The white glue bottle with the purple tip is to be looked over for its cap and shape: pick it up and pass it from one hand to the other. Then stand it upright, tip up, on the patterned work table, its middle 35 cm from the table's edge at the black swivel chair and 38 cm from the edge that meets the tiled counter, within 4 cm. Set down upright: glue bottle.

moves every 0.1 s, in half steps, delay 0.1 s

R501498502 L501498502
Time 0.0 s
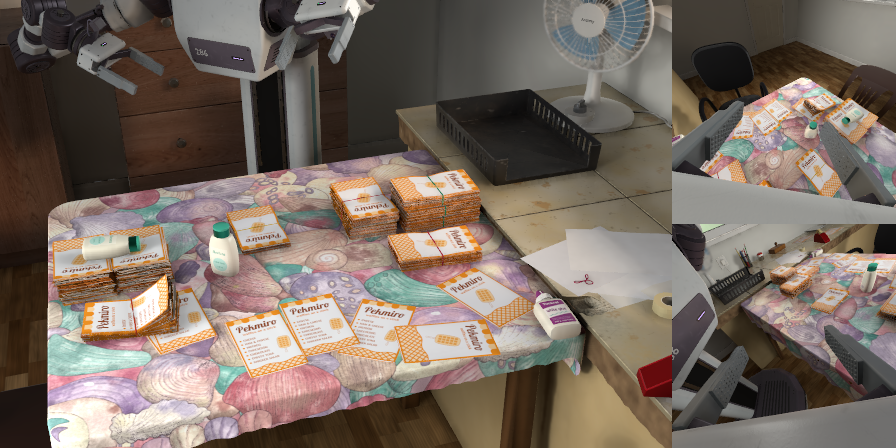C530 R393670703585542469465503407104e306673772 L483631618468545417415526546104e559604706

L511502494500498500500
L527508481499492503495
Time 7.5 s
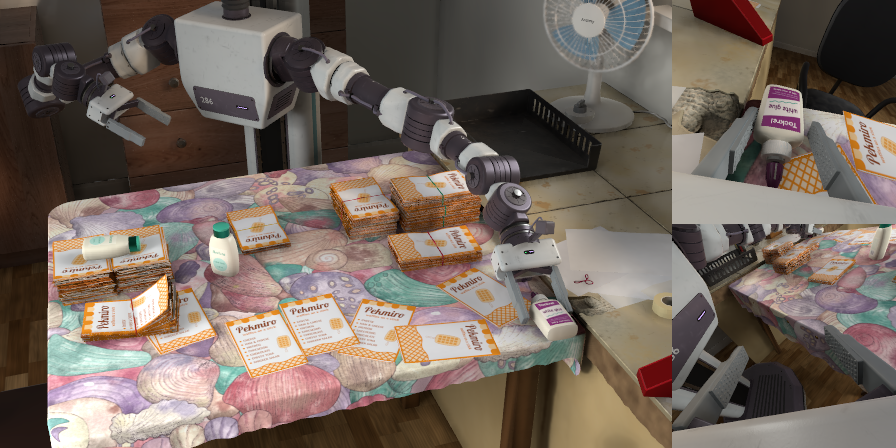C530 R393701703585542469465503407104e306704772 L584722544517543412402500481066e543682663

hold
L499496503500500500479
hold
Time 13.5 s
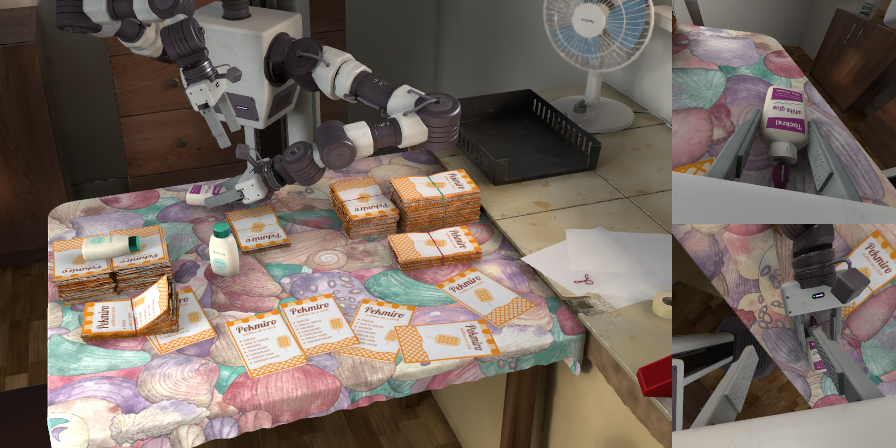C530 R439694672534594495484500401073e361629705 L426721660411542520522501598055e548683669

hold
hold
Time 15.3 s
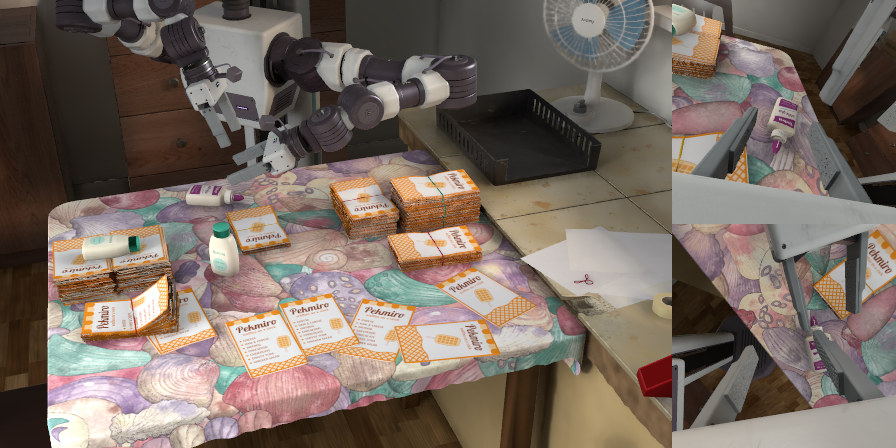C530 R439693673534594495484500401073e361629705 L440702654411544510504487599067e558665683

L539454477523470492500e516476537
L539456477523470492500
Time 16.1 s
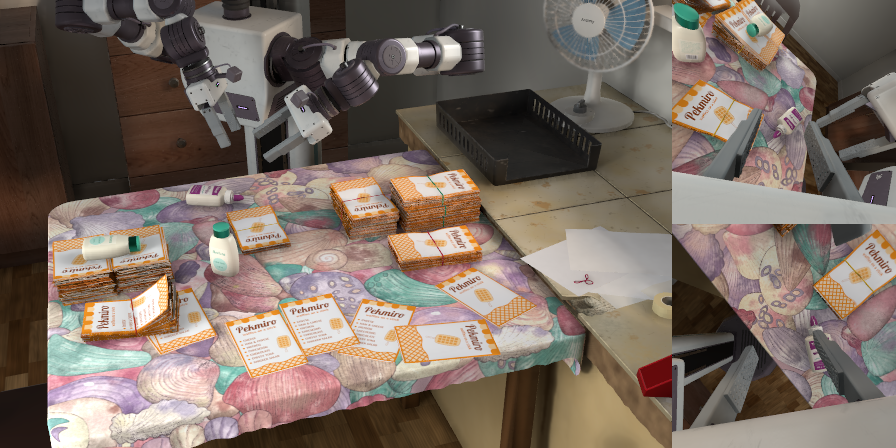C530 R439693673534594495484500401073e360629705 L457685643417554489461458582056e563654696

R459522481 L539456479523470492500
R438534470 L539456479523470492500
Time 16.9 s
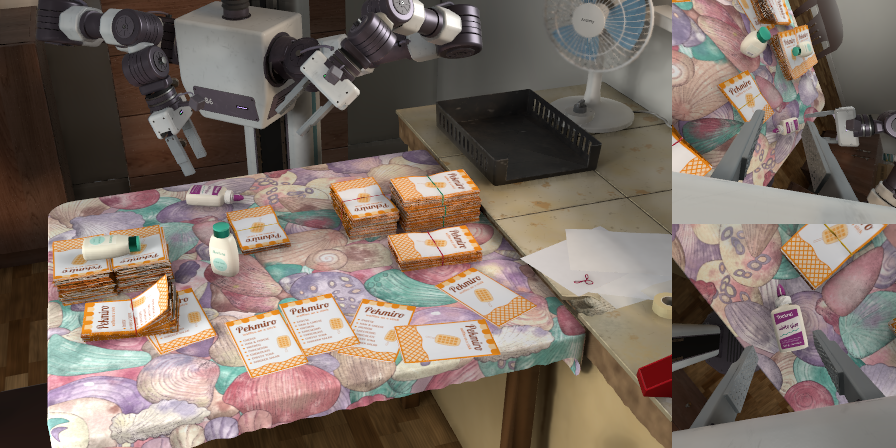C530 R420705662534594494484500401073e349637706 L471670635429566477433444549049e561644699

L501498502
L499498503500500500500
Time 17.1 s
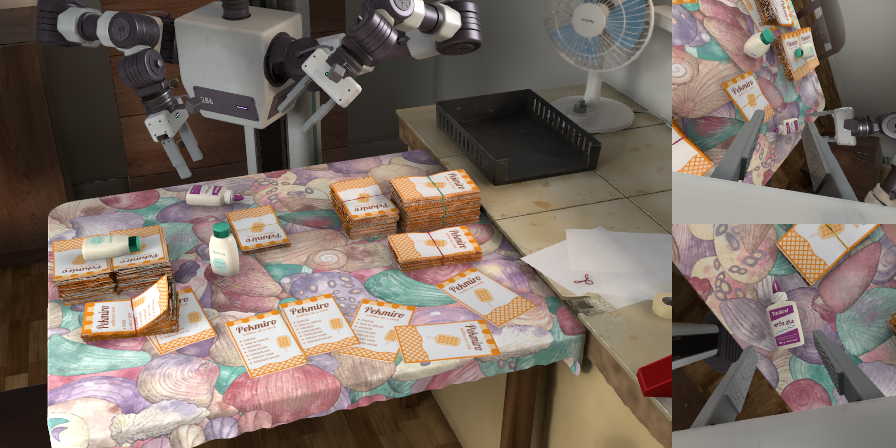C530 R419705661534594494484500401073e348637706 L472669635429567477432444547049e561643699

hold
hold
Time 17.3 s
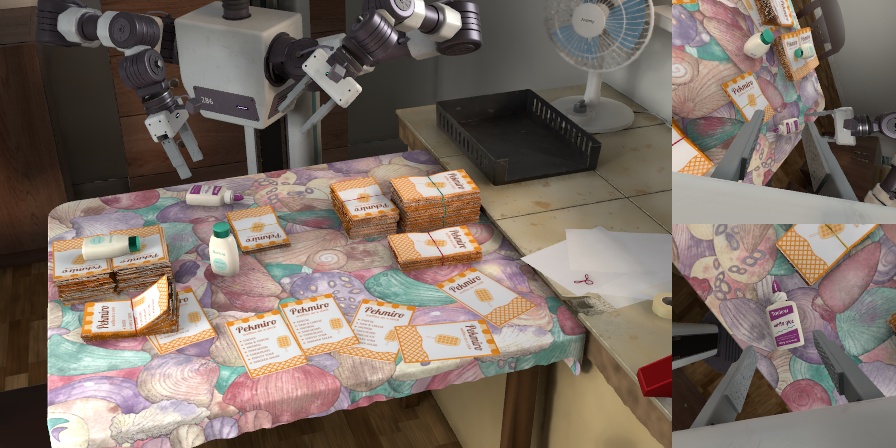C530 R419705661534594494484500401073e348637706 L472669635429567477432444547049e561643699

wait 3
R499498503 L501500502
hold
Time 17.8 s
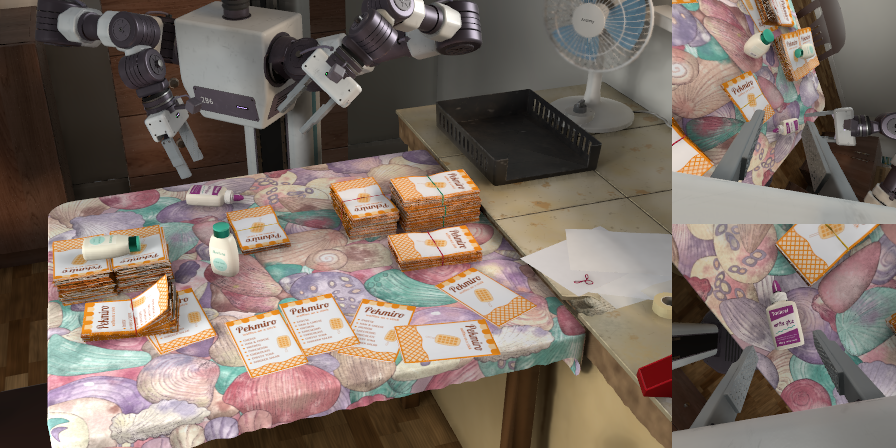C530 R419705661533594494484500401073e348637706 L472669635429567477432444547049e561643699

hold
hold
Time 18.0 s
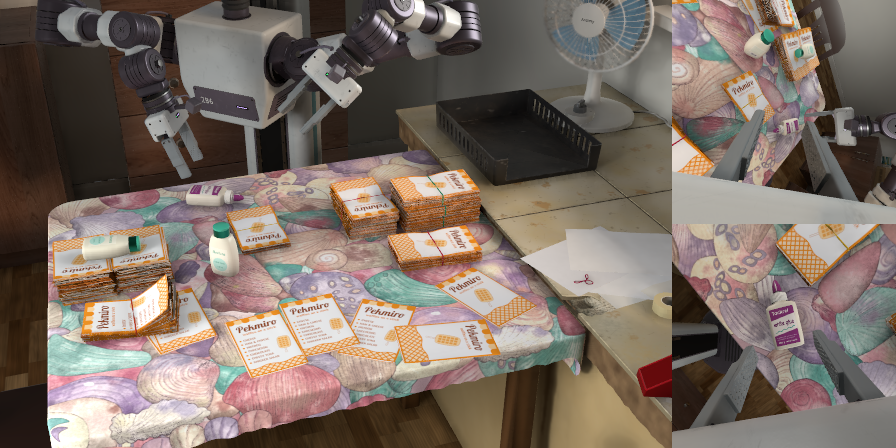C530 R419705661533594494484500401073e348637706 L472669635429567477432444547049e561643699

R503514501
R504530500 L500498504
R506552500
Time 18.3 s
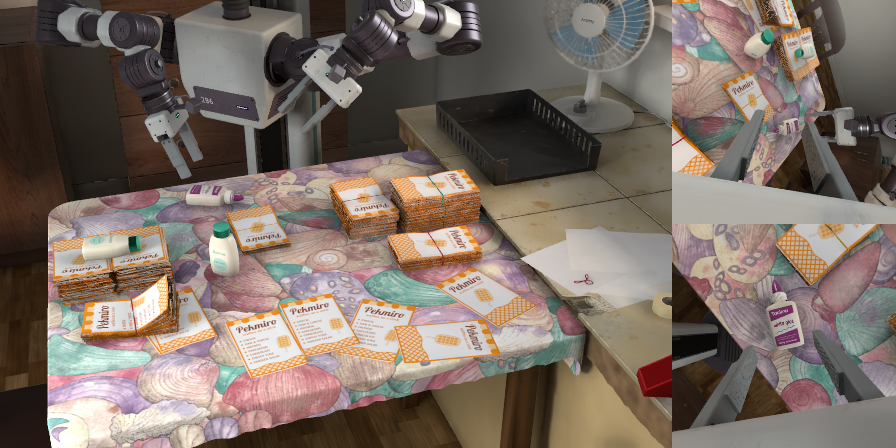C530 R419706661533594494484500401073e348637706 L472669635429567477432444547049e561643699

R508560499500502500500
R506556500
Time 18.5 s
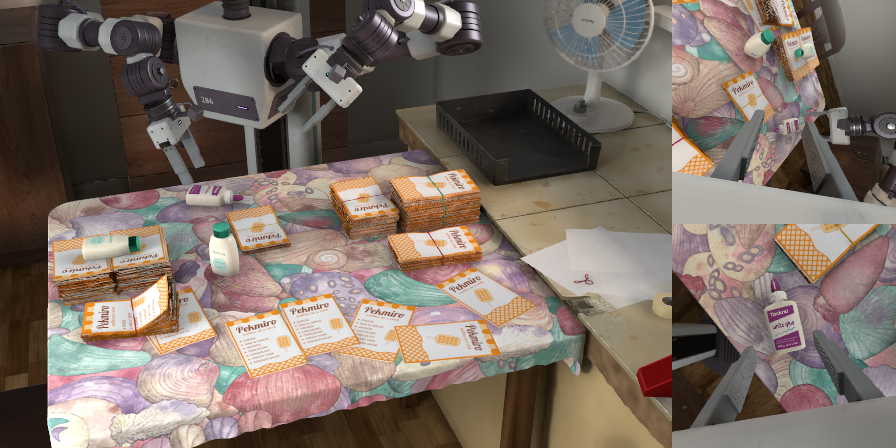C530 R419711661533594494484500401073e349640704 L472669635429567477432444547049e561643699

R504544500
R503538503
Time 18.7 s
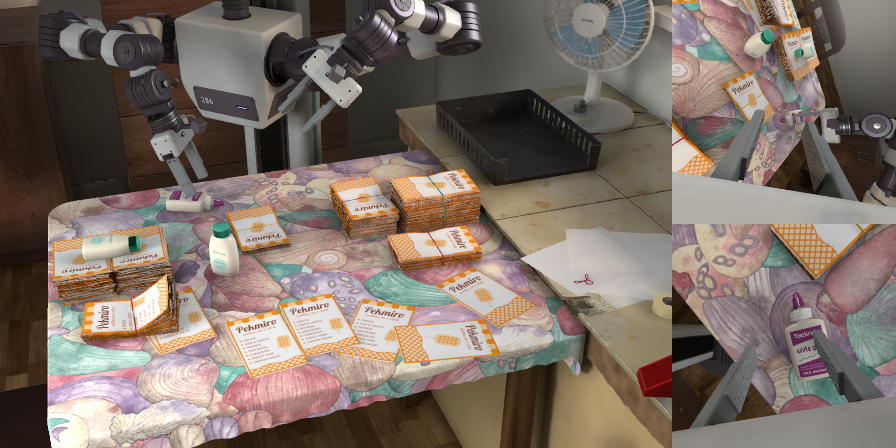C530 R420717660533594494483500401072e349644703 L472669635429567477432444547049e561643699

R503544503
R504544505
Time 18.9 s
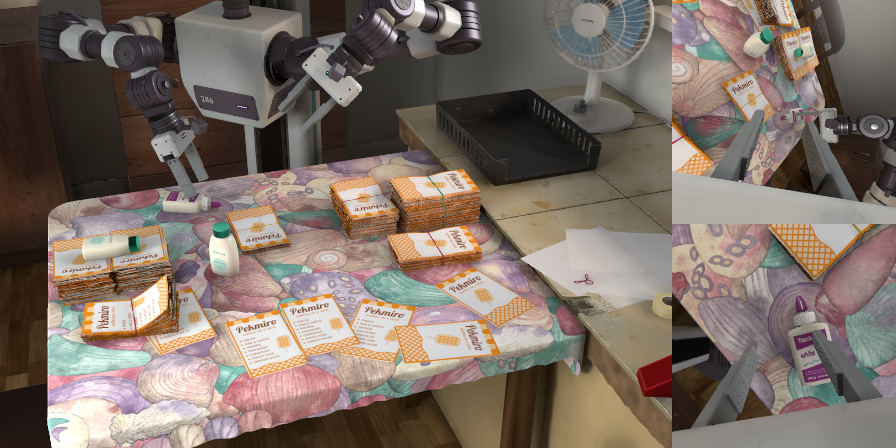C530 R420717660533594491483496402072e348645703 L472669636429567476432444547049e561643699

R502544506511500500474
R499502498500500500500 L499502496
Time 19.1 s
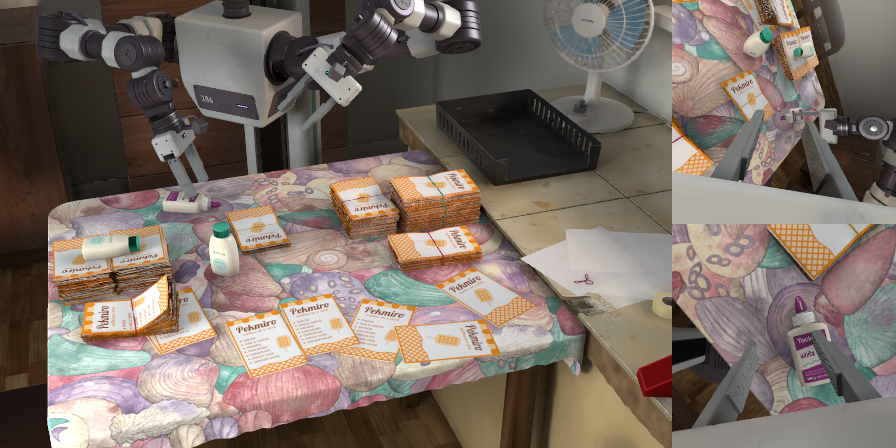C530 R421717660533594489482494402071e348645703 L472669636429567476432444547049e561643699

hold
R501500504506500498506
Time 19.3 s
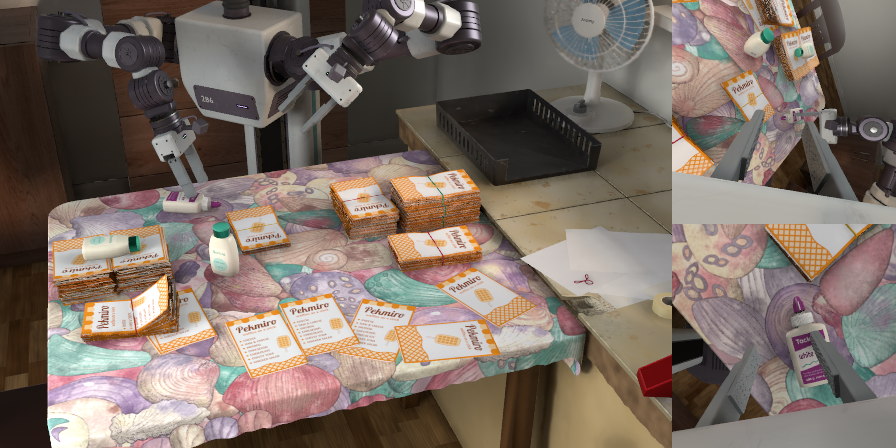C530 R420717659532594487482492402065e348645703 L472670635429567477432444547049e561643699

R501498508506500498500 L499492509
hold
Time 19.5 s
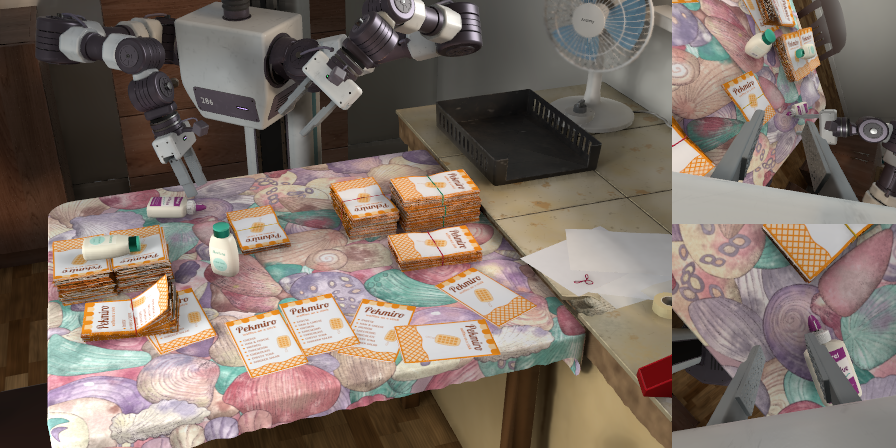C530 R421718659533594488482493402051e348645703 L472670634429567477432444547049e561643699

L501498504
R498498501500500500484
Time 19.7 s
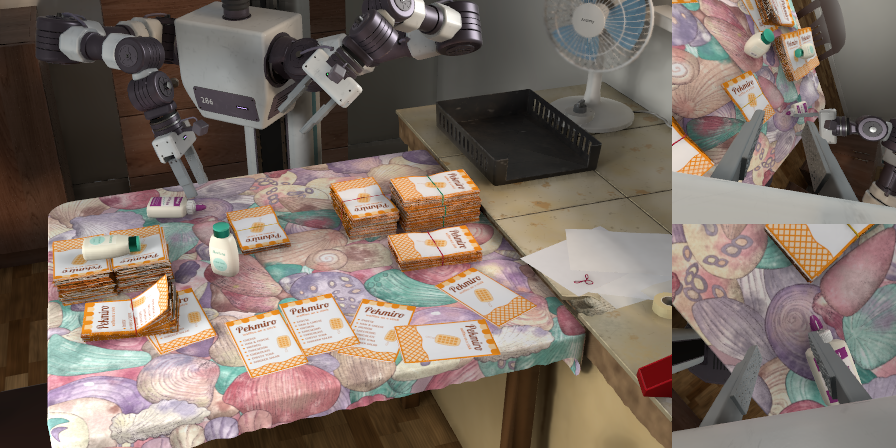C530 R421718660533594488482494402066e348645703 L472669635429567477432444547049e561643699

R498486501
R496468501500498500492
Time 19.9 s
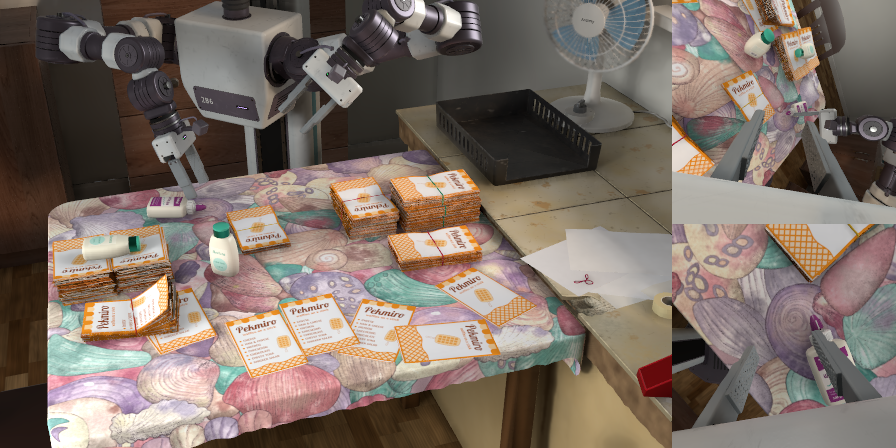C530 R421718660533594489482494402071e348645703 L472669635429567477432444547049e561643699

R476460492502494499500
R444466474504488500509
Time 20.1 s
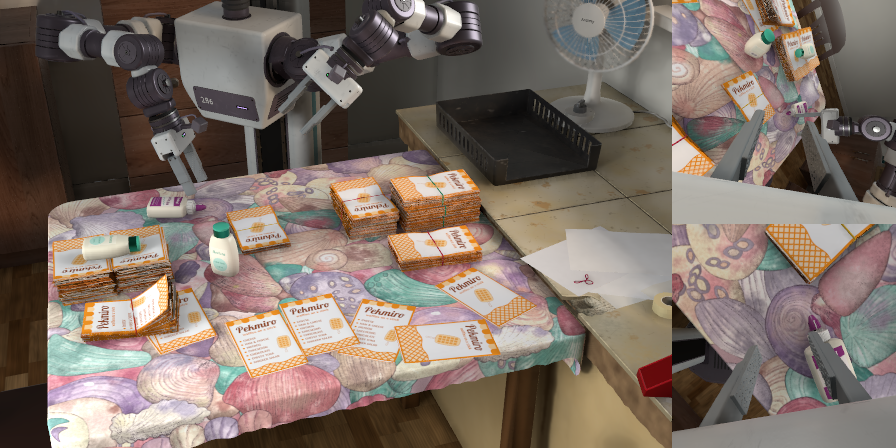C530 R420715659533594489483494402063e348643704 L472669635429567477432444547049e561643699

R417480460506486500500 L497498503
R412490458506484500507
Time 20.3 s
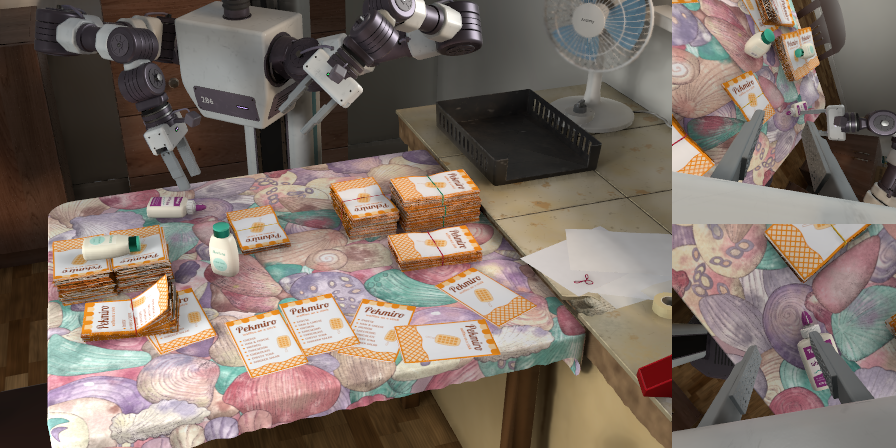C530 R416711657533594491486496401067e347641705 L473669635429567477432444547049e561643699

R428496467506486500500
R451496477504490500500
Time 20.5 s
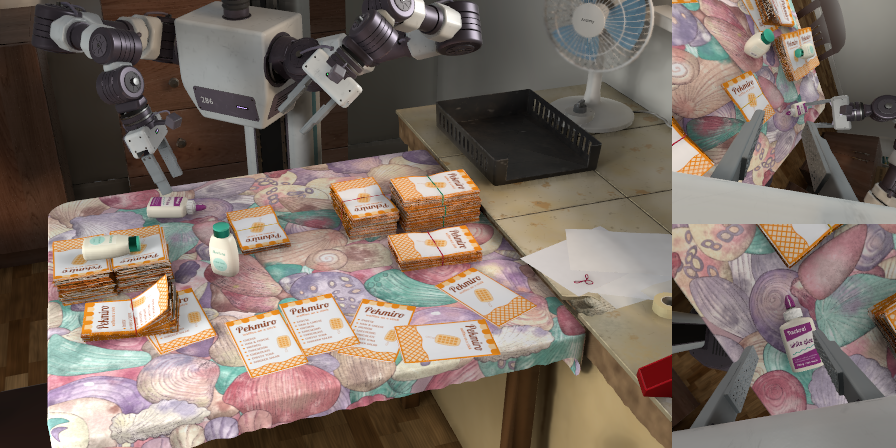C530 R407710653534594496492499400074e346640706 L472669635429567477432444547049e561643699

R472498489
hold
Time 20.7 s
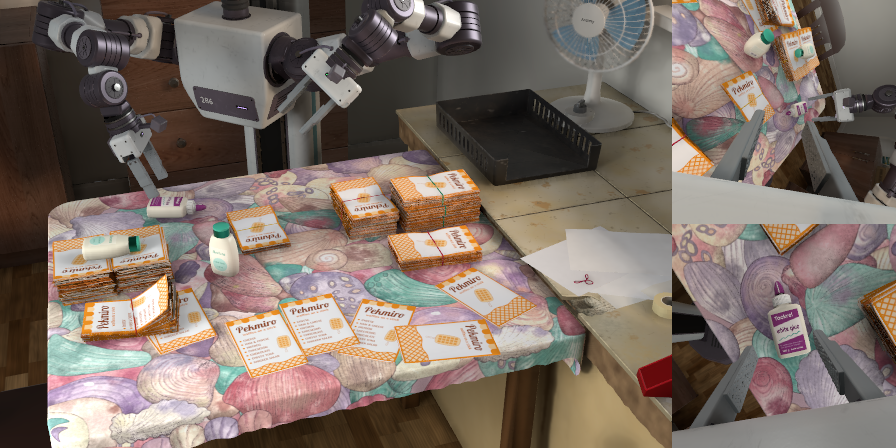C530 R401710650534594499495501400074e348639706 L472669635429567477432444547049e561643699

hold
hold
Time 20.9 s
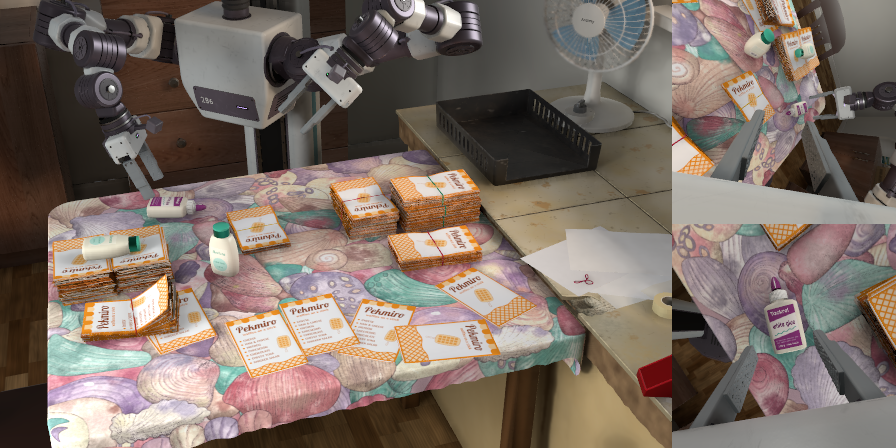C530 R400710649534594499496501400074e348638706 L472669635429567477432444547049e561643699

R500516500
R501536497500500500497
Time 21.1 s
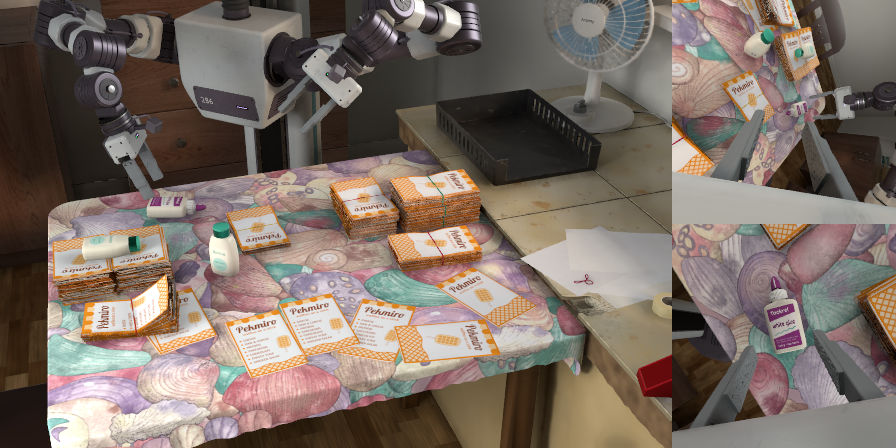C530 R400710649534594499496501400074e348638706 L472669635429567477432444547049e561643699

R503548497
R504548499
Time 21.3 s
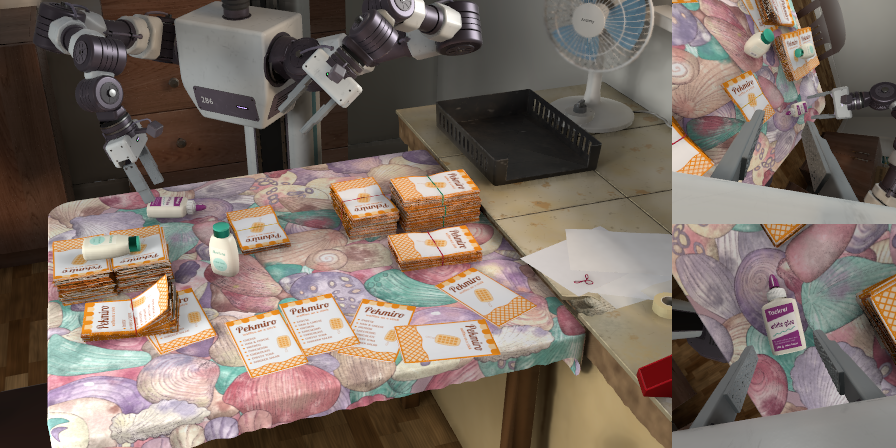C530 R400713649534594499496501400073e348640705 L472669635429567477432444547049e561643699

R504540500
R503530503
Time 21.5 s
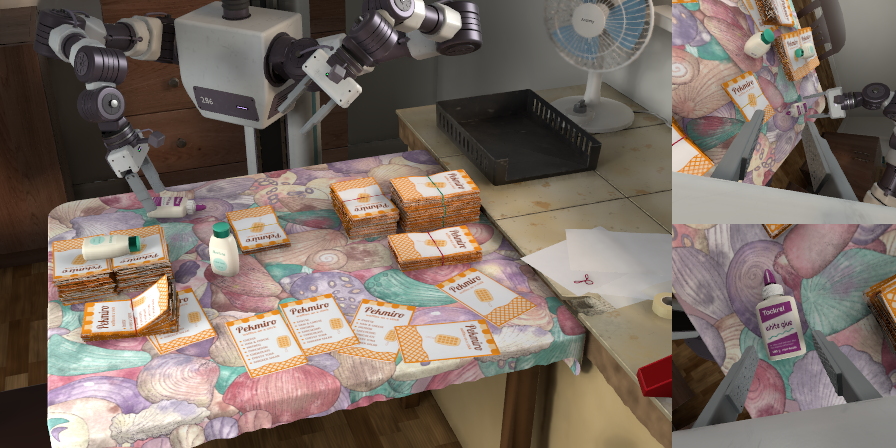C530 R400718648534594500496501400071e348644704 L472669635429567477432444547049e561643699

R501516504
hold
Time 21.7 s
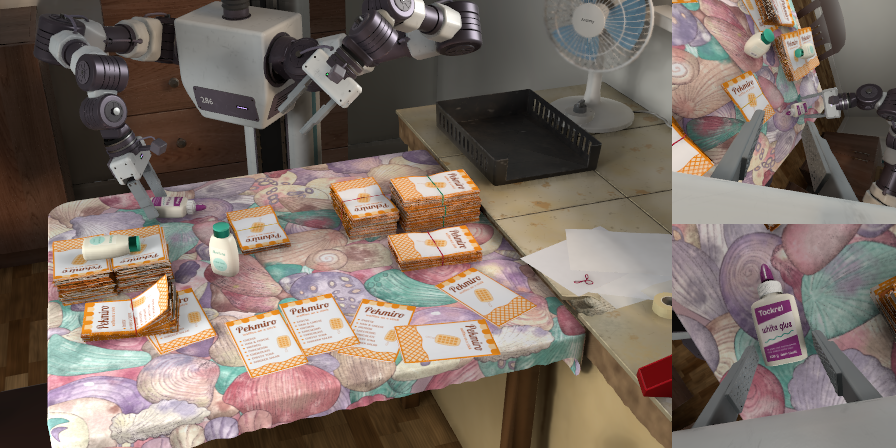C530 R401722648534594500496501400071e348646703 L472669635429567477432444547049e561643699

hold
R501498502498500501474
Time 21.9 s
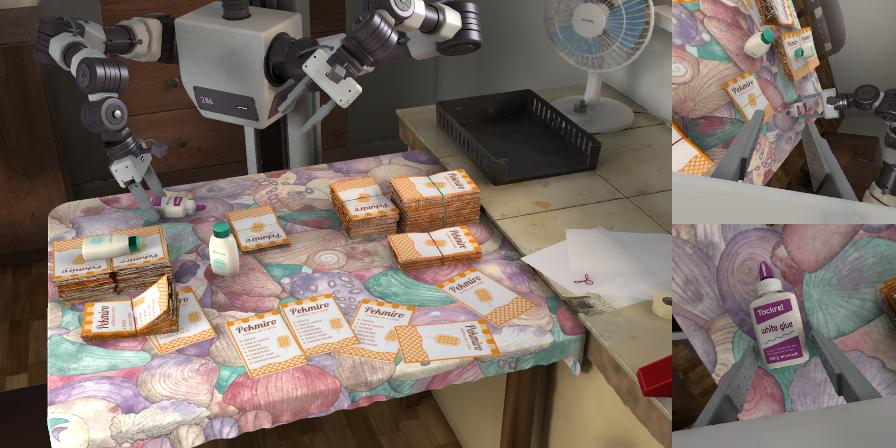C530 R401723648534594500496501400071e347646703 L472669635429567477432444547049e561643699

hold
hold
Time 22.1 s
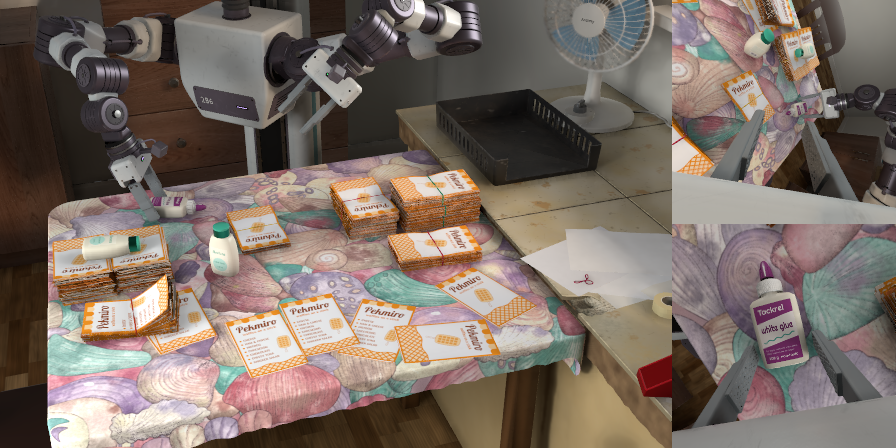C530 R401723648534594499496501400070e347646703 L472669635429567477432444547049e561643699

hold
R499498503
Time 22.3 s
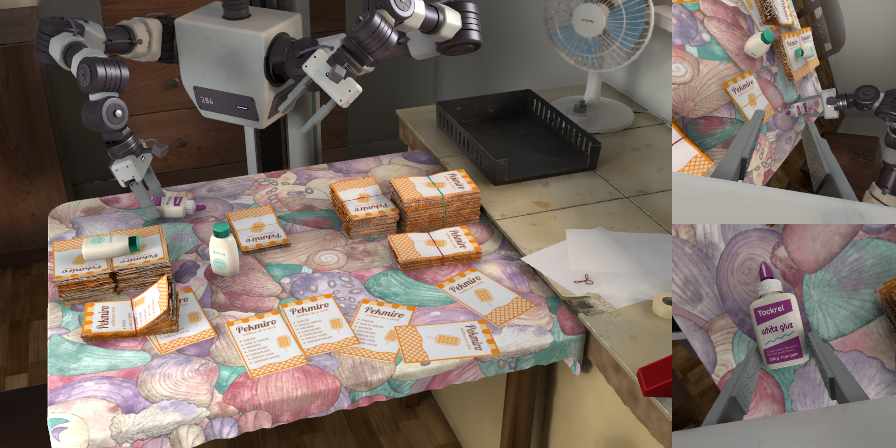C530 R401723648534594499496500400056e347646703 L472669635429567477432444547049e561643699

hold
hold
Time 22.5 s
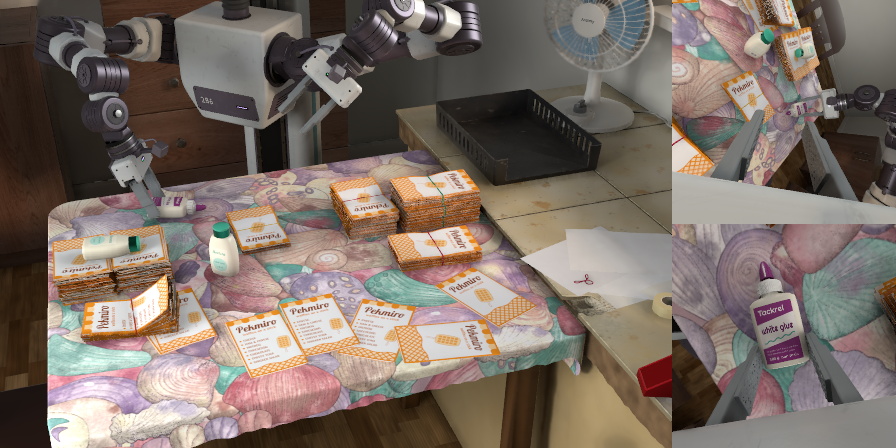C530 R401723648534594499496500400055e347646703 L472669635429567477432444547049e561643699

hold
hold
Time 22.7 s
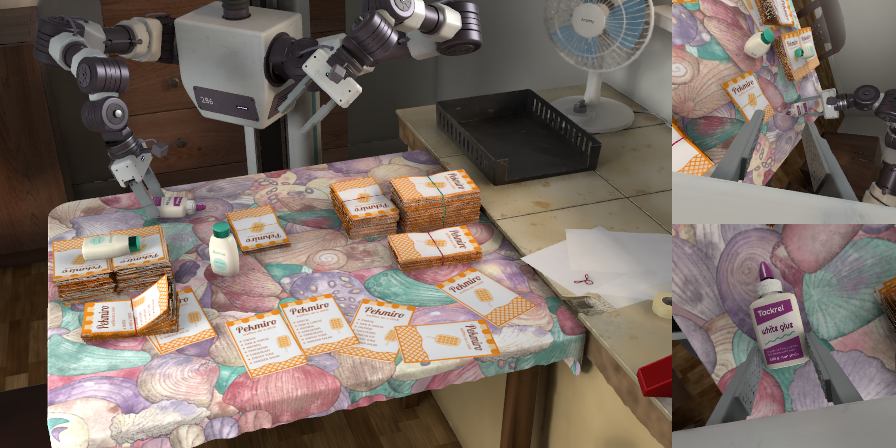C530 R401723648534594499496500400054e347646703 L472669635429567477432444547049e561643699

hold
R499480503
R503460501499500498500
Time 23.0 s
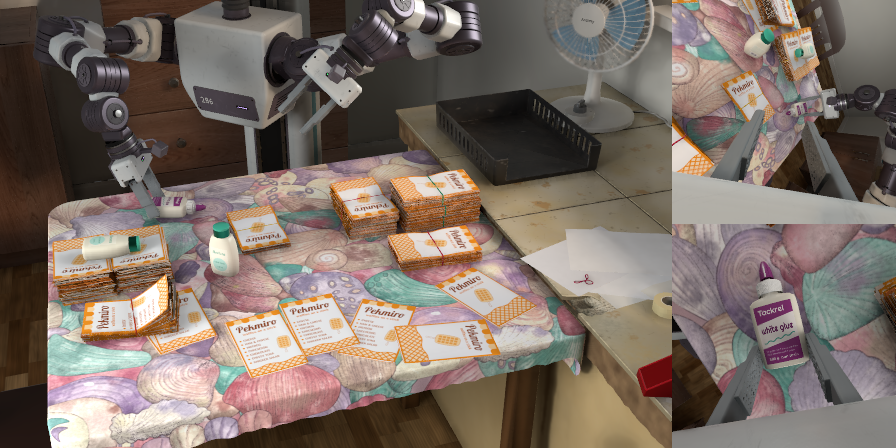C530 R401723648534594499496500400054e347646703 L472669635429567477432444547049e561643699

R521440494497502491500
R543434490493506481500
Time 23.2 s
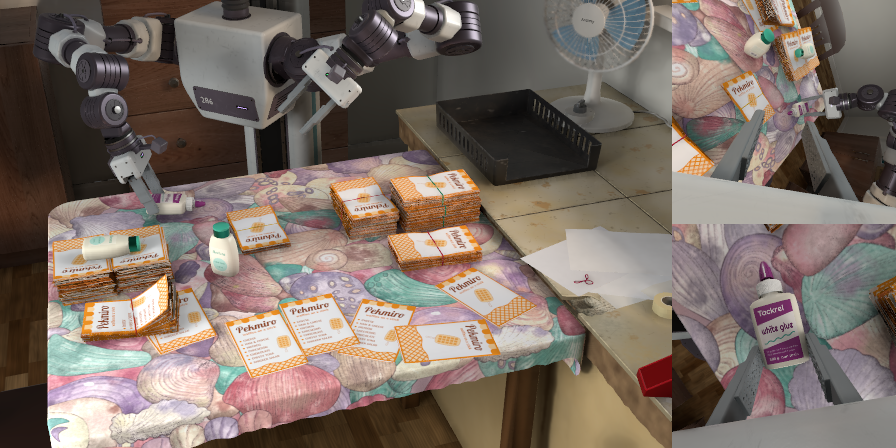C530 R401719648534594499496500400054e347644704 L472669635429567477432444547049e561643699

R558442485488510473500
R566458482484510468500
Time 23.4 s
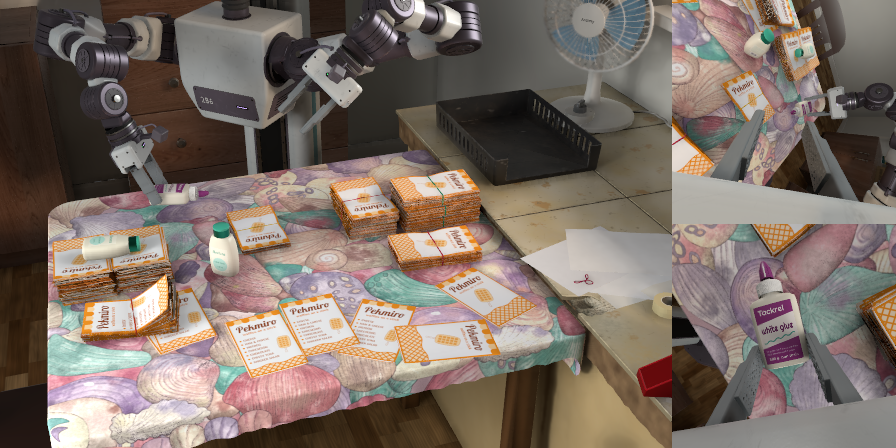C530 R405713647539592496494498400054e347643704 L472669635429567477432444547049e561643699

R570468481483510466500
R573468479485510465500
